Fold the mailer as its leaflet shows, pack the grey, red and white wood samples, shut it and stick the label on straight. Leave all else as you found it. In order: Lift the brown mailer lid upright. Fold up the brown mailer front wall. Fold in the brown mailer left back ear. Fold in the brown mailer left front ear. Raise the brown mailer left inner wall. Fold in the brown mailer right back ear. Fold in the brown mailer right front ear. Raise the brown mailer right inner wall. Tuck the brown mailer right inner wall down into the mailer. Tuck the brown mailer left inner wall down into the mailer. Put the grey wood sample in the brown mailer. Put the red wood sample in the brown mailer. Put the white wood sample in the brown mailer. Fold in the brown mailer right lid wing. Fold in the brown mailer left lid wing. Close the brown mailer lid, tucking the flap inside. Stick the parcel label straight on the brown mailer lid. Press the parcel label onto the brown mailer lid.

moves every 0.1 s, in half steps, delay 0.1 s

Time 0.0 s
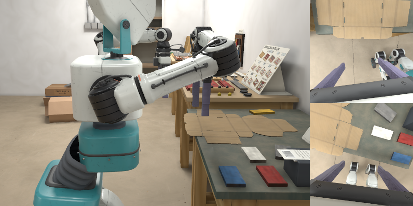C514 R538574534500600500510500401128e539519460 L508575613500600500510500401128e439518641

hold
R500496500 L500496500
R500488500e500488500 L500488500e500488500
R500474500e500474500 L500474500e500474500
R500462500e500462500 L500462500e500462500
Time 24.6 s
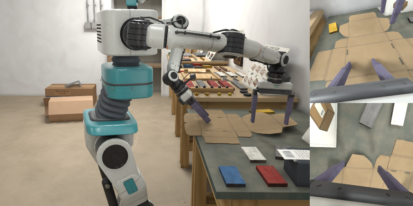C514 R618603573495600501400495506128e562517531 L562607620568573495492500400080e529497667

R468470503
R456442503
R446446505
R438454507
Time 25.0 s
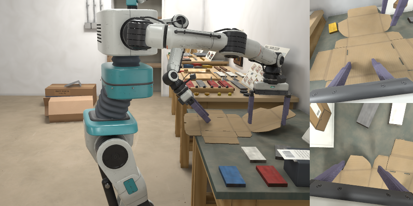C514 R612593573499600501400499507128e562509519 L562607621568573495492500400080e529497668

R428460508
R422472508500496510500
R422486508
R428510508506494508500
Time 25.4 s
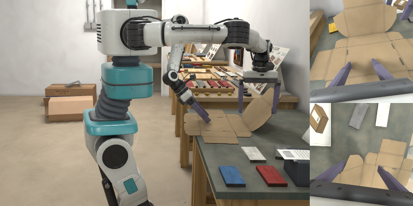C514 R600585573500600501400499507128e561504510 L562607621568573495492500400080e529497668

R434532507514490504500
R450546509518488502500e487518454
R474552511518486500500
R488562512520482496500
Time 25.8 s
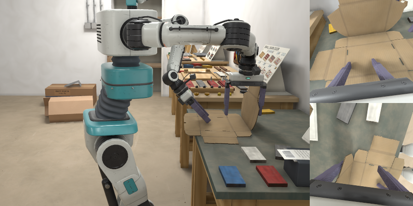C514 R589591575500599511400500500128e558507501 L562607621568573495492500400080e529497668

R492570514524480493500
R482530510518486496500
R466472507
R448442507
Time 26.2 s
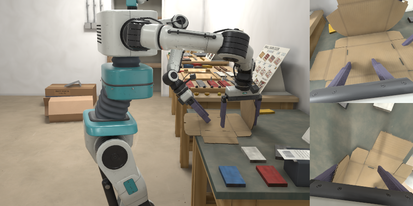C514 R585599577503597524401505489128e555511494 L562607621568573495492500400080e529497668

R432446508
R420462508500498508500
R410476508500498514500
R406492506500498518500e496494490
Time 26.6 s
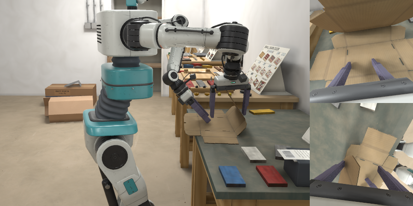C514 R571589579501597525401503490128e553508491 L562607621568573495492500400080e529497668

R410504502500500520500e496500490
R450492479500504512500e485496474
R497474446498508506460e471488451
R530456429496514498460e461478445
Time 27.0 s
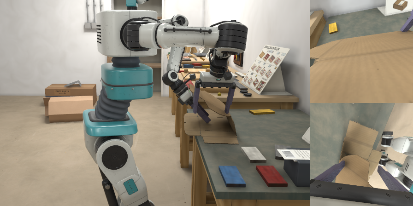C514 R557586576494596526400496491128e550506484 L562607621568573495492500400080e529497668

R538450429492516496460e463474451 L502518506502496504490
R536450431488516496500e467476463 L502496506500494504500e494504520
R537450435488514494500 L504468506498492506500e483494544
R523464457492510494471 L510452504494488510500e477480551
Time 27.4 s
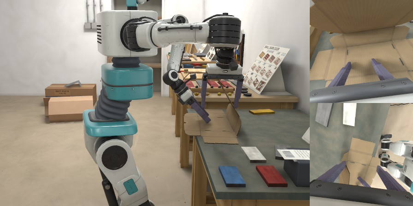C514 R565574559500598520400500504088e542501475 L563604621566575496495499400070e527497672

R508486482 L514456502488484514500e475480549
L518464502486480516500e477488543
R502502500 L520468504484478518500e477492541
L518468502484478518500e479492536
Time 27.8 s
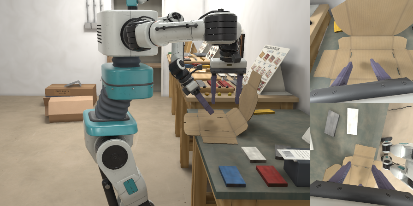C514 R566572557502598518400501506080e541500474 L566596622558581498508492401070e522493682

L516470502486480516500e484488522
L510480500490488512500
hold
hold
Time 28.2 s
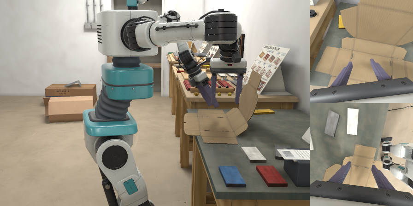C514 R566572557502598518400501506080e541500474 L569591622550587497521485403070e520491685

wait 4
L500502500
hold
hold
R501516548512502500466 L488506502496484504500
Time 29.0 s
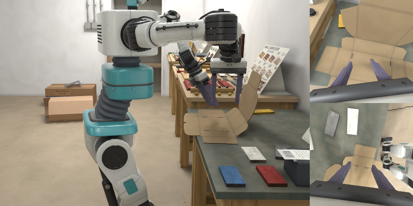C514 R567572558502598519400501506080e541500474 L569591622550587497522484404070e520491685

R500530596524504499500 L476512503492470510500
R499536616528504499500 L472514501490466512500
R499534616530504499500 L472514501490466512500
R502540610532504497500e529534543 L470512501490466512500
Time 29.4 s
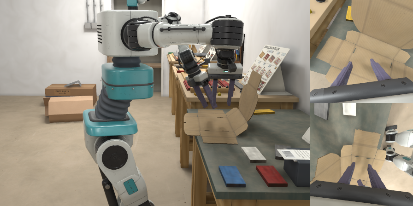C514 R566579579503593536400500509046e548506482 L563594622543590502544481412070e521494684

R508550600530504497500e525540541 L470512501490466512500
R514568586528502497500e519550536 L470514501490466512500
R520582572526502497500 L472514501490466512500
R523586559522502498500 L470514499490466512500
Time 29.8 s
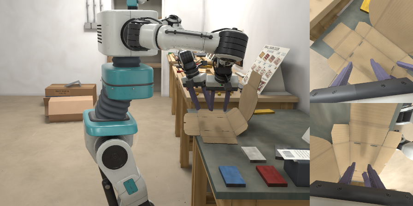C514 R570595600505583555401499511046e553516491 L556597623532595506570481431070e522497684

R521582550518500498500 L470512499490466512500
R513572530512500498500 L470512499490466512500
R506560510 L470512499490466514500
R502534502 L472512499490466512500
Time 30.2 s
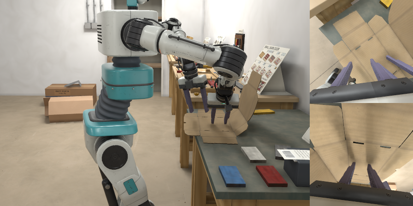C514 R572607605506579561401500510046e553526496 L550599622522597506585483450070e521501685

R500526498 L472514499490466512500
L474514501488466512500e494510508
L474514499488466512500e494508508
L474514499490468512500e492516512
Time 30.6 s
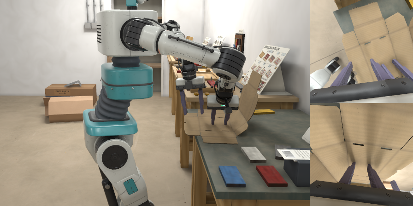C514 R572607605506578562401500510046e553526496 L544602622513599502596488475070e520504687

L478516499492472512500
L488532500494482508500
L498546500498492502500
L508534500
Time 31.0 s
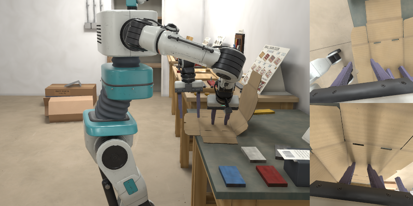C514 R572607605506578562401500510046e553526496 L540608622507600500599493490070e520510688

L518510498
L518498498
L516498500
L512496500
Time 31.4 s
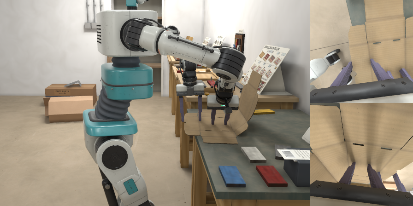C514 R572607605507578562401500511046e553526496 L543609621506600500599494490071e520510687

L510492500
L510490498
L510490498
L510486498
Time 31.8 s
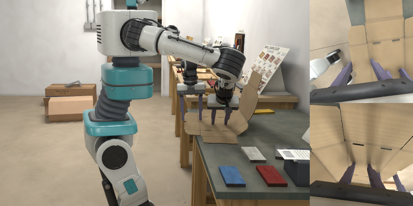C514 R573607605507578562401500511046e553526496 L543608621506600500599494490071e520510687

L510482498
L514480498
L516476498
L520470498
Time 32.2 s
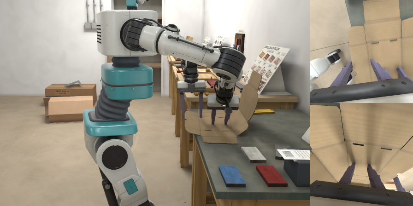C514 R573607606507578562401500511046e553526496 L544604621506600501599494490071e520508687

L524468495
L536464495496500498500
L548464493
L558470493490500498500
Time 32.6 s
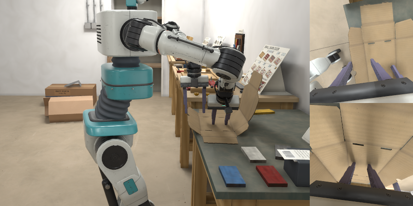C514 R573607606507578562401500511046e553526496 L548597621505600500599495489072e520504687

L564480493484500498500
L572496494478500496500
L574508494476500499500
L568520494476500499500
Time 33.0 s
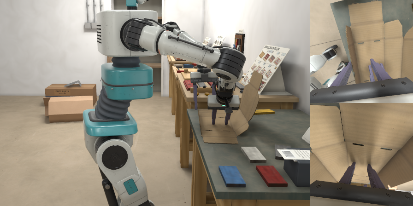C514 R573607605507578562401500511046e553526496 L561595619503599485599495489071e519507689

L558518497480500498509
L532482507492500504500
L517442524502500508500e504464498
L521446558504502506500
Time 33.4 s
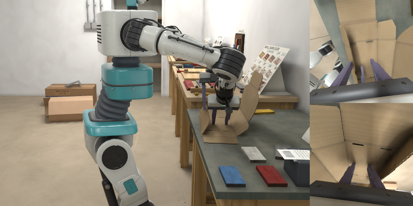C514 R573607606507578562401500511046e553526496 L568591621499598478600499490080e519508689

L532476589502502504500
L536496605498500502500
L538502605
L540506603498500500500
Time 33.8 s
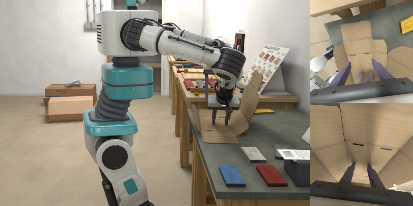C514 R573607606507578562401500511046e553526496 L576588641497597478599500489080e515508695

L542510597498500500500
L538518567498500500500
L537530533
L550550509
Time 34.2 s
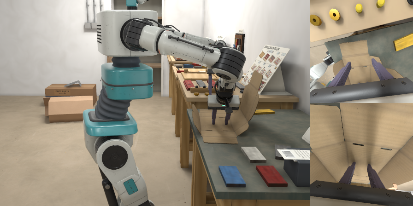C514 R573607606507578562401500511046e553526496 L584592656497597476599500489080e516511693

L562568497
L550558491
L528538485
L511526474500500498500
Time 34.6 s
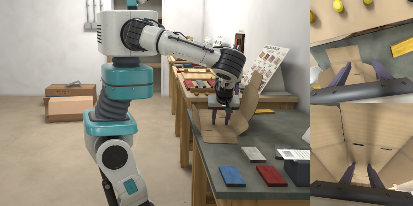C514 R573607606507578562401500511046e553526496 L594603654497597476599501489080e523519679

L501524462498500500500
L485516470496500500500
L468506485494500500500
L442496487486500502500
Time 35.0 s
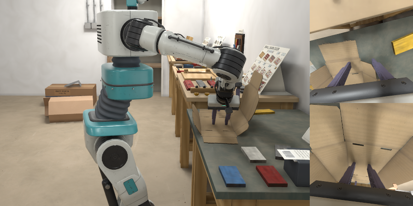C514 R573607605507578562401500511046e553526496 L590605649498596472600499490081e522520682

L424490482480502504500
L425488472472502507500
L443484463464502507500e461514543
L459488457460502507500
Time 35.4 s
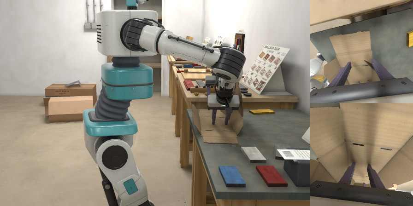C514 R573607605507578562401500511046e553526496 L577602644496589455599500490080e511521696

L473492451460502505500
L487502444462500505500
L499512442466500505500
L501514460480500502500
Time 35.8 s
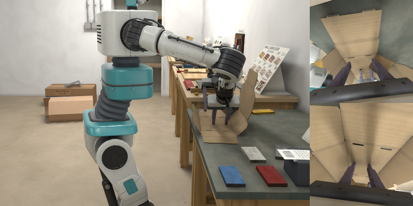C514 R573607605507578562401500511046e553526496 L573602632493573432599500490080e509530696

L502508486492500502500
hold
L500502500
hold
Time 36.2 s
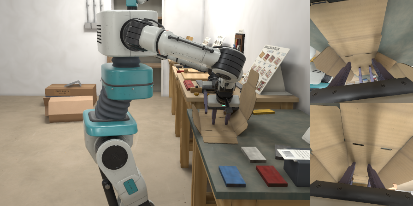C514 R573607605507578562401500511046e553526496 L573602630492571430599500490080e509532695

hold
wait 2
L502502502
L504502502
hold
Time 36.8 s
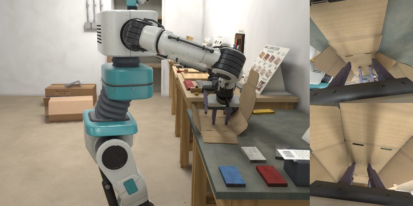C514 R573607605507578562401500511046e553526496 L573602630492571430599501490080e509532695

hold
hold
L486498514514508494460
L473494531526516487460
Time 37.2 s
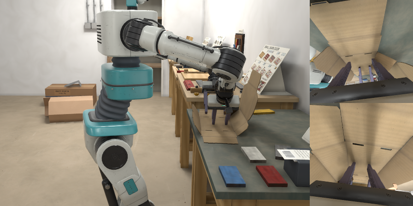C514 R573607606507578562401500511046e553526496 L573602631492572431599500489080e509530696

L475490549528518485460
L485492562526520485500
L492492570524524485460
L492492572524524485460
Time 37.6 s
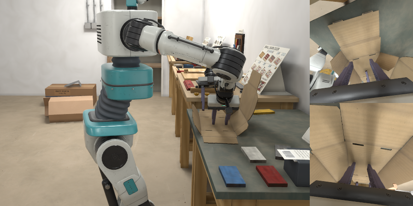C514 R573607606507578562401500511046e553526496 L568600642493585448596492474042e505522702

L485494566524524485460
L477498559522526486500e477466525
L469500549522528488500e477472523
L463500541522528490500
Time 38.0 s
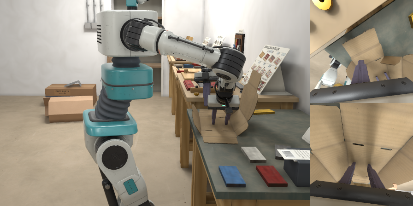C514 R573607606507578562401500511046e553526496 L563599657495594467587487452000e499516708

L457502531520528490500
L452502521520528490500
L448502511520530492500
L446500503520530494500
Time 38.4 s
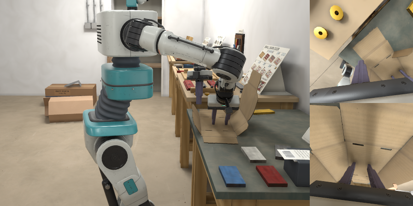C514 R573607606507578562401500511046e553526496 L554599661498598481575489435000e493513712

L450500495520530496500
L462502483518530496500
L479504472516528498500
L503502464512526498500
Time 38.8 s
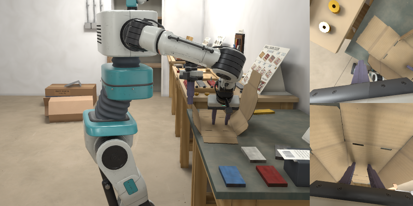C514 R573607606507578562401500511046e553526496 L544599658500600497555497417000e493511712

L539500463508530500500
L567502466504534500500
L573502460500534500500e563500451
L563504451500534500500e559500449
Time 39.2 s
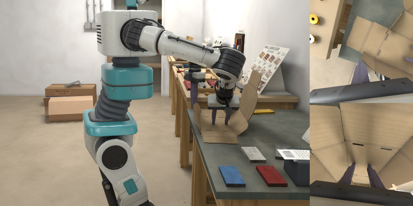C514 R573607606507578562401500511046e553526496 L555598650500600501534501406000e506511703

L543502437500534500500e553502449
L520504428498532500500e543504455
L500502422498528500500
L496502424500524500500
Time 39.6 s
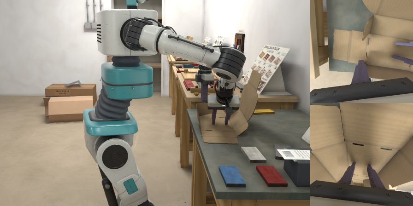C514 R573607606507578562401500511046e553527496 L560599635500600500510500401000e516512693

L531500459500518500500
L568502504498514500540
L565502555496514500540
L542502591496516500540
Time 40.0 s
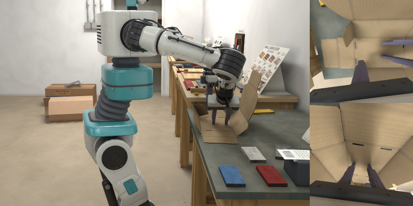C514 R573607606507578562401500511046e553527496 L568598632500600500499500400000e520513687

L528502609494514498540
L525504611494512498531
L520508610496510500500
L516514604496506500500
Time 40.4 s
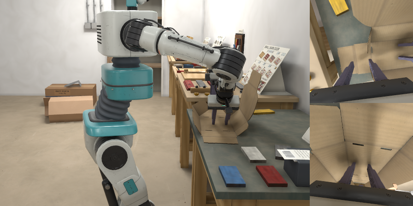C514 R573607606507578562401500511046e553527496 L574599655500600496489496401060e512513697

L510520572
L507526536498500500500
L504542510
L502554498
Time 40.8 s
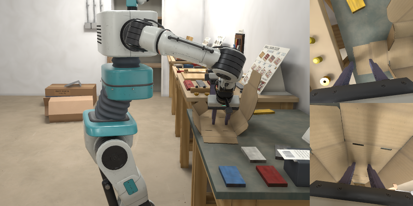C514 R573607606507578562401500511046e553527496 L576603668500600494487494401060e510517699

L500538490
L500514484
L500504480
L498502478
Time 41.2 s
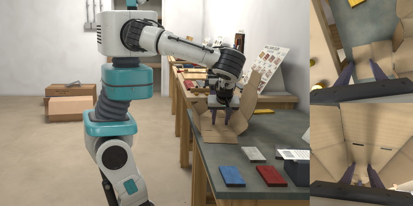C514 R573607606507578562401500511046e553527496 L576609666500600495487495401061e511519698

L500500486
L500498488
L500494488
L500490488
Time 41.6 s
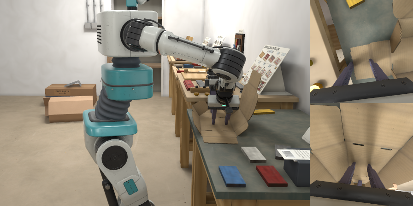C514 R573607606507578562401500511046e553527496 L576609666500600495488495401062e511518698

L500488486
L500486486
L498482484
L498478482
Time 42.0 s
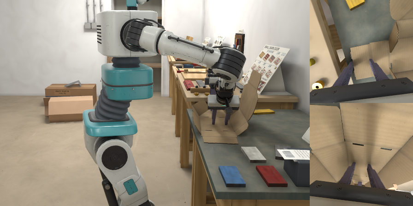C514 R573607606507578562401500511046e553526496 L576605665500600496488496401063e510517698

L497476476
L497472472e502480500
L497470464
L495472458
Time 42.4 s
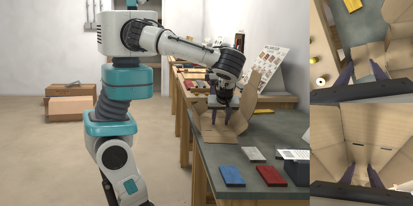C514 R573607606507578562401500511046e553526496 L576599663500600496488496401063e511513698

L495476452
L495484454
L498506490
L505528534
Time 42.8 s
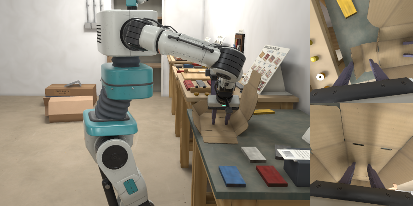C514 R573607606507578562401500511046e553526496 L575594657500600496488496401062e512511698

L507546548
L505550540
L503550524
L502546510
